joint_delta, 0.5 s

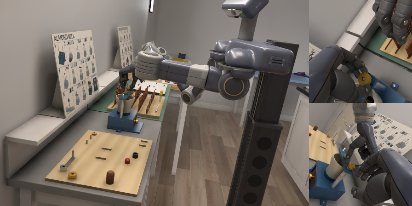R joints 58 48 -28 84 98 -102 -58, 471 -283 216, 22 48 -85, 31 79 53, 20, tips 15 30 124, 21 64 125, 4 64 125, -12 65 122, -28 67 109. L joints -5 93 -88 74 61 -68 57, 517 -173 187, 3 -4 -100, -88 47 -4, 20, tips 17 -28 124, 24 -63 126, 6 -61 125, -10 -43 56, -22 -42 51. Torso joints 589. Base. Camera 272 1210 549, 7 -95 -29, -99 -11 13

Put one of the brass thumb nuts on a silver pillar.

R500500500500500500500501t500500500i500500499m500501499r500500500l500501500 L501500500501500500499509t500505500i500495500m500495500r500500500l501501501 B500500500
